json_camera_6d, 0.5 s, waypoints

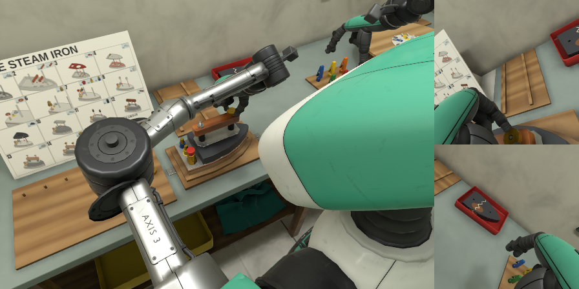R 330 -217 738, 2 66 75, -45 -66 59, 96, tips 15 -12 123, 24 106 124, 6 106 125, -10 40 66, -21 39 59. L 36 -89 756, -1 64 77, 71 55 -44, 8, tips 20 -30 123, 15 -62 124, 7 -45 63, -10 -43 56, -22 -42 51. Base. Camera 655, -2 -67 -75
{"right": {"position": [0.330, -0.217, 0.738], "rotation": [-0.891, 0.352, -0.286, -0.453, -0.664, 0.595], "gripper": 0.096, "thumb": [0.015, -0.012, 0.123], "index": [0.024, 0.106, 0.124], "middle": [0.006, 0.106, 0.125], "ring": [-0.010, 0.040, 0.066], "little": [-0.021, 0.039, 0.059]}, "left": {"position": [0.036, -0.089, 0.756], "rotation": [0.705, -0.541, 0.458, 0.709, 0.548, -0.444], "gripper": 0.008, "thumb": [0.020, -0.030, 0.123], "index": [0.015, -0.062, 0.124], "middle": [0.007, -0.045, 0.063], "ring": [-0.010, -0.043, 0.056], "little": [-0.022, -0.042, 0.051]}, "base": [0.000, 0.000, 0.000]}

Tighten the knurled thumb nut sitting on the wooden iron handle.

{"right": {"position": [0.330, -0.217, 0.738], "rotation": [-0.891, 0.352, -0.286, -0.453, -0.664, 0.595], "gripper": 0.096, "thumb": [0.015, -0.013, 0.123], "index": [0.024, 0.106, 0.124], "middle": [0.006, 0.107, 0.125], "ring": [-0.010, 0.040, 0.066], "little": [-0.021, 0.039, 0.059]}, "left": {"position": [0.036, -0.090, 0.756], "rotation": [0.739, -0.517, 0.432, 0.674, 0.578, -0.460], "gripper": 0.000, "thumb": [0.015, -0.067, 0.104], "index": [0.022, -0.027, 0.105], "middle": [0.007, -0.045, 0.063], "ring": [-0.010, -0.042, 0.056], "little": [-0.021, -0.041, 0.051]}, "base": [0.000, 0.000, 0.000]}
